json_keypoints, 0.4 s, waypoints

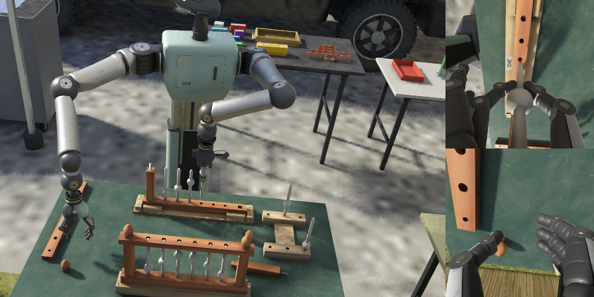R 560 -480 865, 17 3 -99, -16 99 1, 49, tips 0 -34 145, 23 33 147, 0 33 147, -23 33 147. L 368 10 979, -1 0 -100, 98 -18 -1, 7, tips 0 13 145, 23 -80 145, 0 -11 147, -23 -78 145. Base. Camera 1878 -232 2199, -80 17 -57, 14 99 9
{"right": {"points": [539.5, -484.4, 982.9, 565.2, -514.5, 864.5, 554.2, -446.3, 864.9], "thumb": [0.0, -34.1, 144.7], "index": [23.0, 32.5, 146.5], "middle": [0.0, 32.6, 146.7], "ring": [-23.0, 32.9, 146.7]}, "left": {"points": [369.7, 9.8, 1099.1, 381.5, 7.9, 979.0, 355.4, 12.7, 979.3], "thumb": [0.0, 13.4, 144.7], "index": [23.0, -79.5, 144.9], "middle": [0.0, -10.9, 146.7], "ring": [-23.0, -78.5, 144.8]}, "base": [0.0, 0.0, 0.000]}

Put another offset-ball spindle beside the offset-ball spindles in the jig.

{"right": {"points": [539.7, -484.5, 982.8, 565.5, -514.7, 864.4, 554.4, -446.3, 864.8], "thumb": [0.0, -34.5, 144.8], "index": [23.0, 32.8, 146.6], "middle": [0.0, 32.9, 146.8], "ring": [-23.0, 32.7, 146.8]}, "left": {"points": [368.6, 11.0, 1067.3, 377.2, 9.8, 947.2, 357.6, 13.4, 947.4], "thumb": [0.0, -0.4, 138.2], "index": [23.0, -79.4, 145.0], "middle": [0.0, 11.9, 135.6], "ring": [-23.0, -78.7, 144.9]}, "base": [-0.1, 0.1, 0.000]}
